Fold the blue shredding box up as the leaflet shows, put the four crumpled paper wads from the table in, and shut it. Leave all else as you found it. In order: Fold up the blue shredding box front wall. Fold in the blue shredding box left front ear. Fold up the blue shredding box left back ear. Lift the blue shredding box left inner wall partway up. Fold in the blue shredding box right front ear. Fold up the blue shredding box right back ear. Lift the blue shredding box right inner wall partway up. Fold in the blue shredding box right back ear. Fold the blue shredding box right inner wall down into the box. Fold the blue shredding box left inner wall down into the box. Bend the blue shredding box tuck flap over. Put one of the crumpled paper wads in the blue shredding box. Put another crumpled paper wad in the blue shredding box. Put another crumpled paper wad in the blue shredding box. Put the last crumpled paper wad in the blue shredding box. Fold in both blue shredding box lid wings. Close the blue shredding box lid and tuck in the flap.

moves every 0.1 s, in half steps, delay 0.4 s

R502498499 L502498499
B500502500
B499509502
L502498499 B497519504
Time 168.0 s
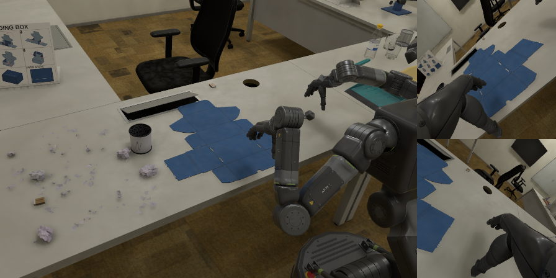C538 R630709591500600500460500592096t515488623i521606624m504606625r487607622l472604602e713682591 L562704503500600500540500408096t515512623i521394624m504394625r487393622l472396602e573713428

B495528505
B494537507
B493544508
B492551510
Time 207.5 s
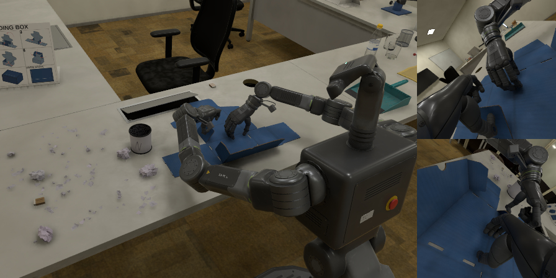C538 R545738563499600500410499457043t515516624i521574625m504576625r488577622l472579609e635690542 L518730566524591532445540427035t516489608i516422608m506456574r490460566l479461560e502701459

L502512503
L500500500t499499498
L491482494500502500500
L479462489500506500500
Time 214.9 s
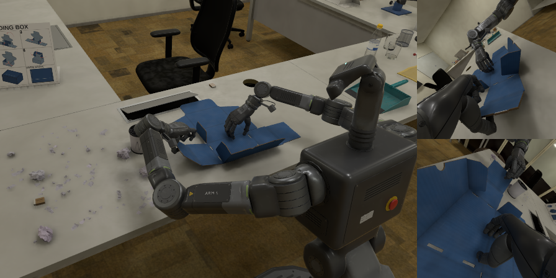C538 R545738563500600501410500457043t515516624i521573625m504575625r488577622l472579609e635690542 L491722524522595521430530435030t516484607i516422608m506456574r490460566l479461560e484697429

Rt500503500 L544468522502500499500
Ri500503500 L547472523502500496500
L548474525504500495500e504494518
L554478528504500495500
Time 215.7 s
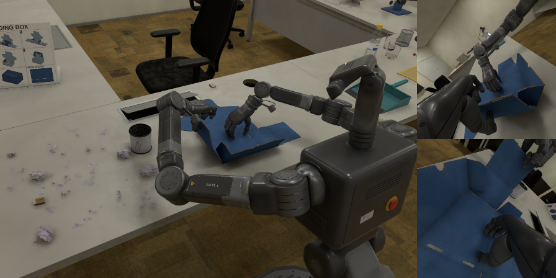C538 R545738562500600501410500457044t514515624i521573624m504576625r488577622l472579609e635690542 L509704533524594523430533436030t516484607i516422608m506456574r490460566l479460560e485692437

Rt501506500 L442498470498498501500
Rt500504500i500501500 L438500467497500502500
Rm500501500 L439506469496500505500
Rt500504500 L443516472496500505500
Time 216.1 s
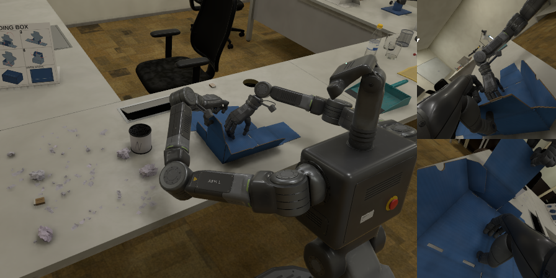C538 R546738563500600500410500457043t515516624i521574625m504575625r488577622l472579609e635690542 L519701538526593524431536437030t516484607i516422608m506456574r490460566l479461560e488693442

Rt500503500i500502501 L442520470496500505500t500501500e487492475
L447510471494500506500
L472468484490500511500
L498430501486500516500
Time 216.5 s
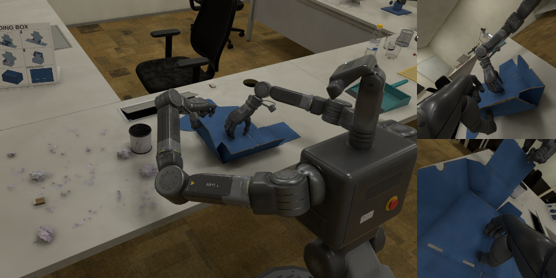C538 R545738563500600501410500457043t515516624i521573625m504575625r488577622l472579609e635690542 L506703531524594523431533436029t516483607i516422608m506456574r490460566l479461559e485692437

Rt501503500 L509440506
L507476503
Ri500503500
hold
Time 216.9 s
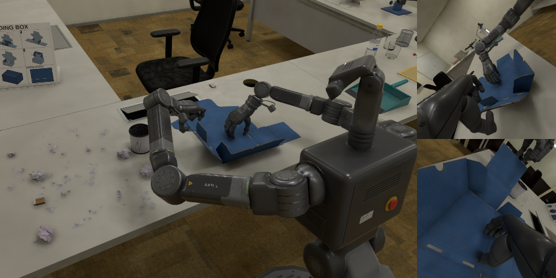C538 R545738562500600500410500457044t515515624i521572625m504576625r488577622l472579609e635690542 L497700527519597518429526435030t516484607i516422608m506456574r490460566l479461559e483688434

hold
L501498502498500501500t501502504i500497505m500500504r500500501l500500501
Lt503508512i500488514m499499520r500502512l501501504
Lt500518516i502479516m498471544r498492537l501499527
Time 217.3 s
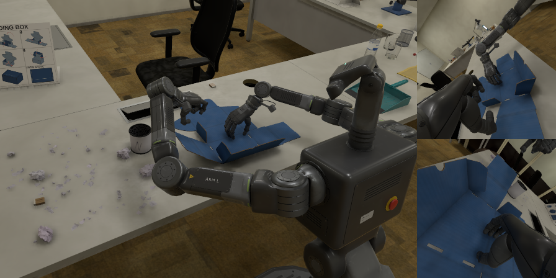C538 R545738562500600500410500457044t515515624i521573625m504576625r488577622l472579609e635690542 L497695527515598515428521434030t516484607i516422608m506456574r490460566l479461559e483683438

Lt498523512i504478509m498445544r497461553l497475546
Lt498519504i505487502m499448527r495436540l492440538
Lt499510500i503495500r499450518l492438515
Lt499504499m500484500r501474501l497464498
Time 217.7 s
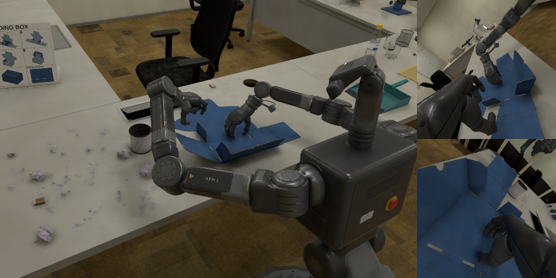C538 R545738563500600501410500457044t515516624i521573625m504576625r488577622l472579609e635690542 L497695527515598514428520434040t518489616i516413619m505457589r490462574l479462563e483683438

Lr501488498l500488495
Ll500495497
R506520499t500505500i500502501 L507500503t500497501i500502501m500502500r500500499l500502501
R506482499497502499500t500503500i500503501m500501501r500501500l500501500 L529502525498504504500t500492501i500508501m500509499r500509500l500506503
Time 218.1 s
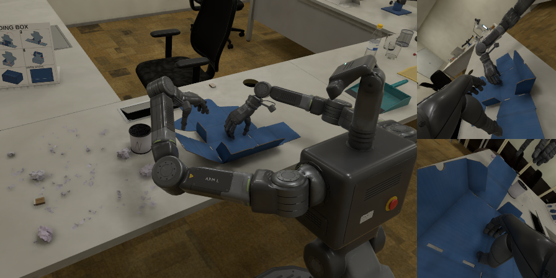C538 R545738563500600501410500457044t515516624i521573625m504576625r488577622l472579609e635690542 L497695527515598514428520434096t516512623i521394624m504402626r487403624l472404606e483683438

R505436501498504501500t501500500i500505501m500503501r500502500l500503500e512466512 L556502546494510509500t500489501i500511501m500511500r500511500l500511504
R504394502499506503500t500496500i500505500m500504500r500503500l500504500 L571498555491512512500t500488500i500512500m500511500r500511500l500511503
R513384499499508503500t500495500i500504500 L572498552491512512500t500489500i501511500m500512500r500511500l500510501
R530400489498516508500 L570502553493510511500t500488500i501511500m500512500r500511500l500506500
